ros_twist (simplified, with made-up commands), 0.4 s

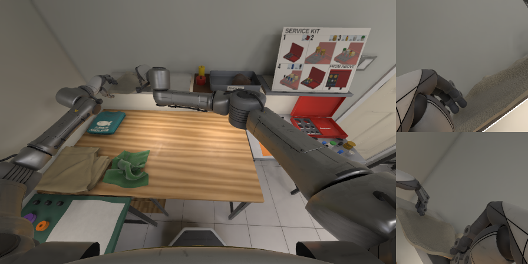R 784 287 387, 46 35 -82, 65 50 57, 0, tips 17 42 135, 25 55 136, 11 61 137, -11 52 132. L 822 486 332, 66 -9 -75, -74 10 -67, 59, tips 12 -13 134, 25 -89 135, 6 -88 135, -11 -89 131. Base. Head 0 48. Camera 136 4 737, 66 0 -75, 0 -100 0

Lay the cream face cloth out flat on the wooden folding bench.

right_twist: {linear: {x: 0.000, y: 0.000, z: 0.000}, angular: {x: 0.00, y: 0.00, z: 0.00}}
right_gripper: {position: 0.000}
right_thumb: {thumb_x: 0.000, thumb_y: 0.000, thumb_z: 0.000}
right_index: {index_x: 0.000, index_y: 0.000, index_z: 0.000}
right_middle: {middle_x: 0.000, middle_y: 0.000, middle_z: 0.000}
right_ring: {ring_x: 0.000, ring_y: 0.000, ring_z: 0.000}
left_twist: {linear: {x: -0.010, y: 0.000, z: 0.002}, angular: {x: 0.00, y: 0.00, z: 0.00}}
left_gripper: {position: 0.045}
left_thumb: {thumb_x: 0.003, thumb_y: -0.013, thumb_z: 0.000}
left_index: {index_x: 0.000, index_y: 0.018, index_z: 0.000}
left_middle: {middle_x: 0.000, middle_y: 0.018, middle_z: 0.000}
left_ring: {ring_x: 0.000, ring_y: 0.018, ring_z: 0.000}
cmd_vel: {linear: {x: 0.000, y: 0.000}, angular: {z: 0.000}}
head: {pan: 0.00, tilt: 0.00}
